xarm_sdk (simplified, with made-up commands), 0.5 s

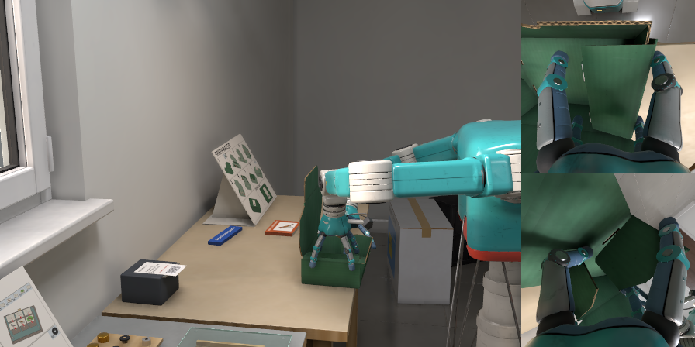R 448 -99 789, 0 71 -71, 1 71 71, 62, tips 0 -36 123, 83 0 118, 0 40 123, -94 0 110. L 457 90 820, -1 -11 -99, -69 72 -8, 126, tips 0 72 123, 73 0 124, 0 -72 123, -73 0 123. Base. Camera 280 1746 1410, 22 -95 -21, -98 -22 -1
right.set_servo_cartesian([448.1, -98.7, 788.8, 134.9, -0.5, 179.7])
right.set_gripper_position(421)
right.move_thumb(0.0, -36.3, 123.0)
right.move_index(83.4, 0.0, 117.6)
right.move_middle(0.0, 39.5, 123.2)
right.move_ring(-93.7, 0.0, 110.0)
left.set_servo_cartesian([457.4, 90.5, 820.3, -175.7, -4.8, -136.9])
left.set_gripper_position(850)
left.move_thumb(0.0, 72.4, 122.9)
left.move_index(72.6, 0.0, 123.6)
left.move_middle(0.0, -72.4, 123.0)
left.move_ring(-72.6, 0.0, 122.9)
base.move(0.0, 0.0, 0.0)

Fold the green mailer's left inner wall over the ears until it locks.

right.set_servo_cartesian([447.3, -98.4, 786.4, 134.8, -0.9, 179.8])
right.set_gripper_position(456)
right.move_thumb(0.0, -41.5, 124.1)
right.move_index(73.5, 1.0, 121.8)
right.move_middle(0.0, 40.0, 123.2)
right.move_ring(-88.7, 0.0, 113.9)
left.set_servo_cartesian([458.1, 90.3, 820.2, -175.5, -4.8, -136.9])
left.move_thumb(0.0, 71.0, 124.0)
left.move_index(72.5, 0.0, 123.7)
left.move_middle(0.0, -72.5, 122.9)
left.move_ring(-72.8, 0.0, 123.6)
